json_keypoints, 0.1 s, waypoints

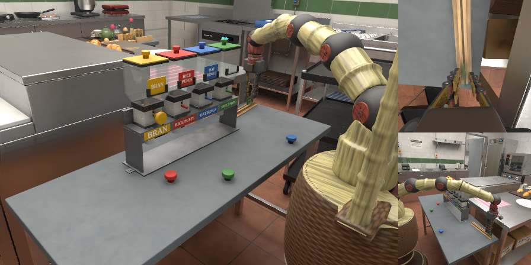R 739 -441 68, 0 1 -100, 98 18 0, 24. Base. Camera -149 815 566, 64 -64 -43, -70 -72 3
{"arm": {"points": [738.9, -441.7, 188.4, 717.0, -444.8, 68.4, 760.3, -436.9, 68.3]}, "base": [0.0, 0.0, 0.000]}

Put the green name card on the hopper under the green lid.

{"arm": {"points": [738.4, -442.2, 182.1, 716.5, -445.4, 62.2, 759.8, -437.1, 62.1]}, "base": [0.7, 0.7, -0.001]}
